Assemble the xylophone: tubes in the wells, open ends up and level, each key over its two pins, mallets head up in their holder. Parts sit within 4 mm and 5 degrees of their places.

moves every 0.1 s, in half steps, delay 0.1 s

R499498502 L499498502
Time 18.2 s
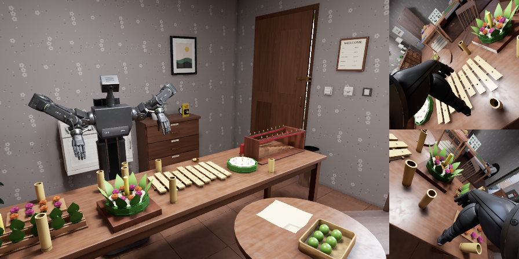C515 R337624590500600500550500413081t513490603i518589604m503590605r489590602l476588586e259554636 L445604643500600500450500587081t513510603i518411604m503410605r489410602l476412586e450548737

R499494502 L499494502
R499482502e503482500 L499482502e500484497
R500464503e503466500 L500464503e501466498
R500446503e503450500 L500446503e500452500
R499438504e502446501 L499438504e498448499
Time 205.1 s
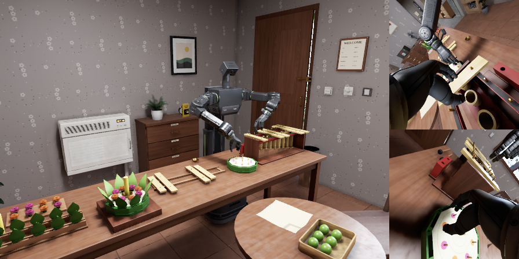C515 R570650680500600500587500549041t513512605i520566605m505566606r492534555l482533550e500577712 L619620707500600500587500549042t513488605i520433605m505433605r492466555l482467550e667572786

hold
hold
R505498503 L504500505
R507498505
hold
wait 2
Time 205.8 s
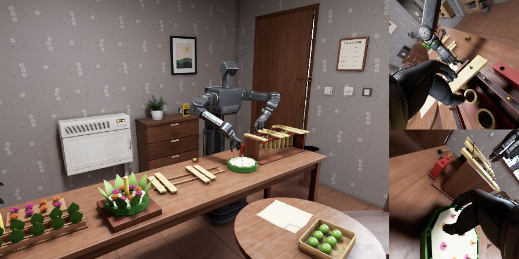C515 R571650680500600500587500549041t513512605i520566605m505566606r492534555l482533550e501577712 L620620708500600500587500549042t513488605i520433605m505433605r492466555l482467550e667572786

hold
B500498500
B500494500
B500487500
B500480500
B500473500
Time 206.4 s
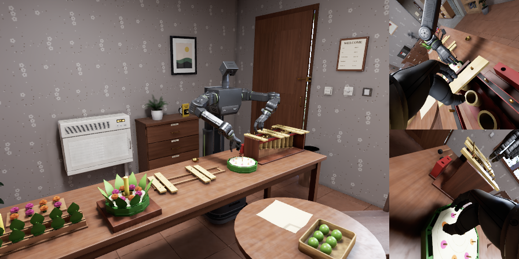C515 R569650679500600500587500549041t513512605i520566605m505566606r492534555l482533550e499577710 L618620707500600500587500549042t513488605i520433605m505433605r492466555l482467550e665572785

B500467501
B500461501
B500456501
B500452500
B500447500
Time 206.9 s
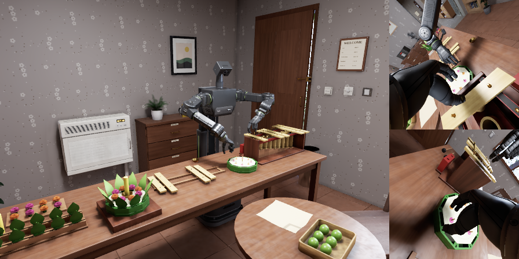C515 R554650669500600500587500549041t513512605i520566605m505566606r492534555l482533550e484577700 L603620696500600500587500549042t513488605i520433605m505433605r492466555l482467550e650572775

B500443500
B500439501
B500437501
B500435501
B500433500
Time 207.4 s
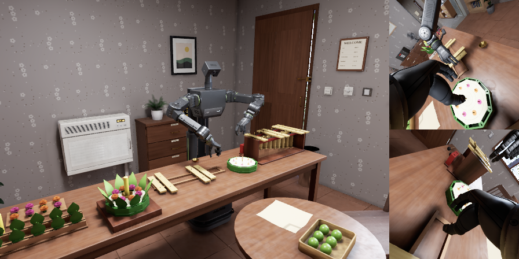C515 R528650652500600500587500550041t513512605i520566605m505566606r492534555l482533550e458577683 L577620680500600500587500549042t513488605i520433605m505433605r492466555l482467550e625572758

B500432500
B500433501
B501434501
B501434501
B500436501
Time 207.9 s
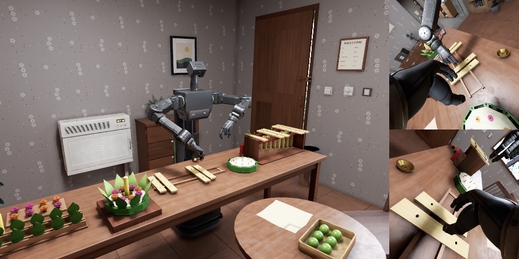C515 R499650633500600500587500550041t513512605i520566605m505566606r492534555l482533550e429577664 L548620660500600500587500549042t513488605i520433605m505433605r492466555l482467550e595572739

B500439501
R499496504 B500443500
B500446500
B500451500
B500455501
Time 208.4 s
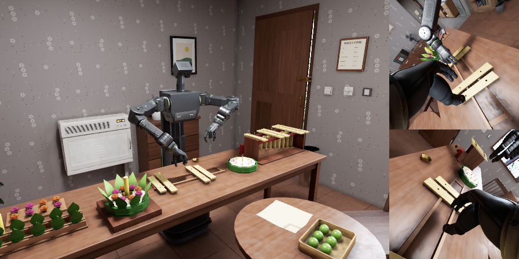C515 R473650615500600500587500550041t513512605i520566605m505566606r492534555l482533550e403577646 L521620642500600500587500549042t513488605i520433605m505433605r492466555l482467550e569572722

B500461501
B500466500
B500473500
B500479500
B500486500
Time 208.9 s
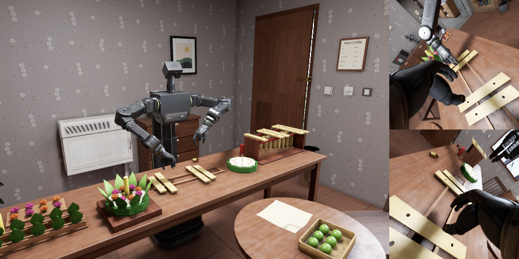C515 R456650604501600500587500550041t513512605i520566605m505566606r492534555l482533550e386577635 L505620631500600500587500549042t513488605i520433605m505433605r492466555l482467550e552572711

B500492500
hold
hold
hold
hold
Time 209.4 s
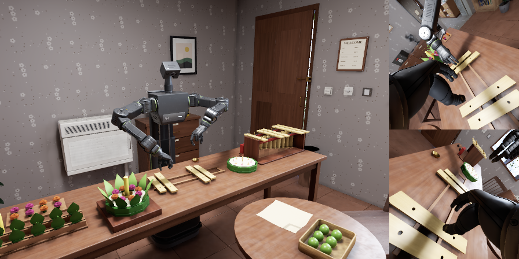C515 R453650602500600500587500550041t513512605i520566605m505566606r492534555l482533550e383577633 L502620630500600500587500549042t513488605i520433605m505433605r492466555l482467550e549572709

hold
hold
hold
hold
R497528500 L500522503
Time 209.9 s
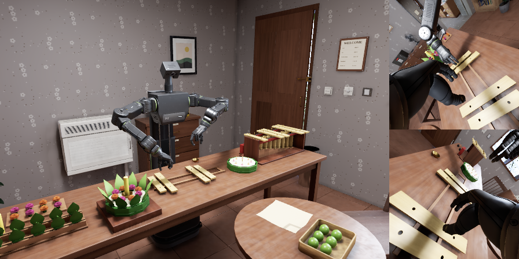C515 R453650602500600500587500550041t513512605i520566605m505566606r492534555l482533550e383577633 L502620629500600500587500549042t513488605i520433605m505433605r492466555l482467550e549572708

R494558498 L498550503
R494578498 L498584503
R496574499 L498606503
R499550502499500502500 L498620503e482566495
L498622503e476566493
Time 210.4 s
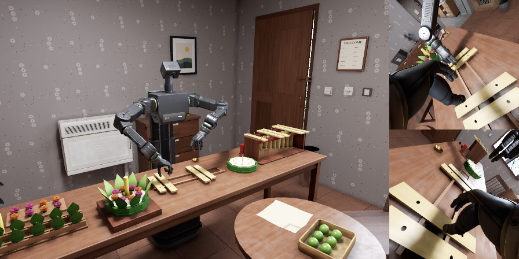C515 R452662601500600500587499550041t513512605i520566605m505566606r492534555l482533550e386583632 L502632629500600500587500549042t513488605i520433605m505433605r492466555l482467550e548579708

L496622502e468568490
R499498504 L496618502e464570492
L498600503e467560494
L499576504e473546496
L499544504
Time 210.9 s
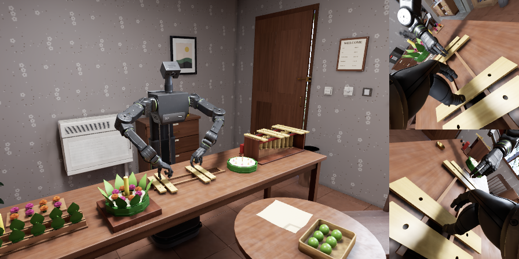C515 R452665601500600500587500550041t513512605i520566605m505566606r492534555l482533550e387585632 L501659629500600500587500549042t513488605i520433605m505433605r492466555l482467550e542593707

hold
hold
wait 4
L500496503
hold
hold
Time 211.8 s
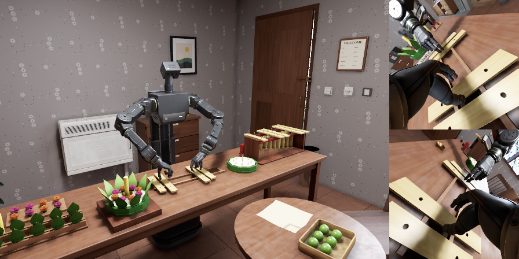C515 R452665601500600500587500550041t513512605i520566605m505566606r492534555l482533550e387585632 L501665629500600500587500549042t513488605i520433605m505433605r492466555l482467550e540597706

hold
R500510503 L499510502
R500524503 L499524502499498502500
R500532503e521516498 L499532502
R500530503 L500532503
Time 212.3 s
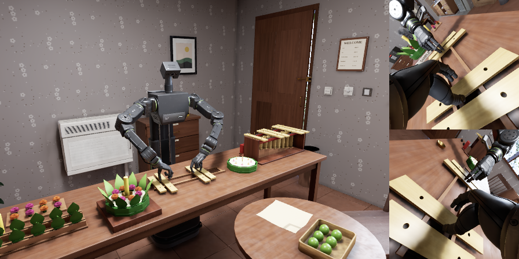C515 R452667601500600500587500550041t513512605i520566605m505566606r492534555l482533550e387586632 L501667629500600500587500550042t513488605i520433605m505433605r492466555l482467550e539598706

R500518503 L500520503500500500500
R500508503
hold
Rt500503500i499497501m500496500 Lt500497500i500503500m500503500
Rt500505500i499495501m500495500 Lt500495500i500505500m500505500
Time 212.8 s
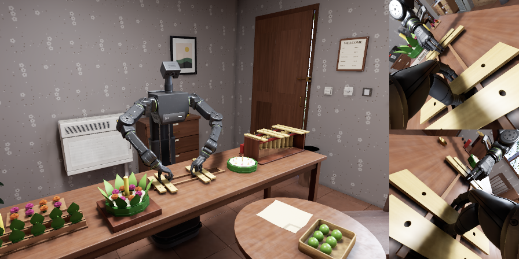C515 R452671601500600500587500550041t513512605i520566605m505566606r492534555l482533550e390588632 L501671629500600500587500550042t513488605i520434605m505433605r492466555l482467550e537600706

Rt500505500i500496500 Lm500505500
Rt500505499i500499499m500498499 Lt500495499i500502499m500502499
Rt500511498i500497499m500496498r500500498l500500498 Lt501489498i500504499m500504498r500500498l501500498
Rt501516497i499494499m500493498 Lt501484497i500506499m500506498
R500494503m500493498r500500497l501500498 L500494503r500500497
R502476504t501515497i499491499m500491498l501501498 L502476504t501485497i499508499m500508498l500500498
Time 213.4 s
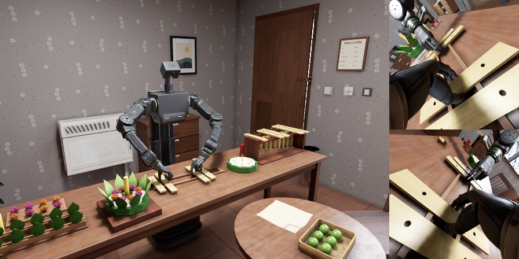C515 R452671601500600500587500550036t513515604i520564605m505564605r492534554l482533548e390588632 L501671629500600500587500550036t513485604i520436605m505436605r492466554l482467548e537600706

R509456509r500500498 L507454507r500500498
R535436523r500500498l500500498 L526432518r500500498l500500498
R564424538500498500500r500500498l500500498 L549416532500498500500e564448531
R586418548e524458487 L568406543500496500500r500500498l500499498e575440543
R594416551501496498500t501516497r500500498l500500498e535456485 L574402547e572440551
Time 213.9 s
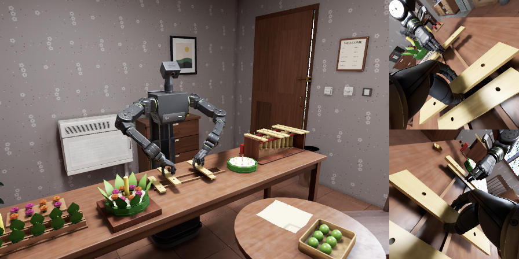C515 R457662604500600500587500550035t513515604i520563606m505563605r492534551l482533546e388583632 L504661631500600500586500550035t513484604i520437605m505436605r492466551l482467546e544595709

R595416553 L576400549502496501500r500500498l500499498e566444556
R594416554501496498500 L576400549502496501500e559446559
R594416554r499501498l500501499 L576400549e552450561
R594416554500496500500 L576400549502496501500r499499499l500499499e544452556
R596416555 L576400549e538452557
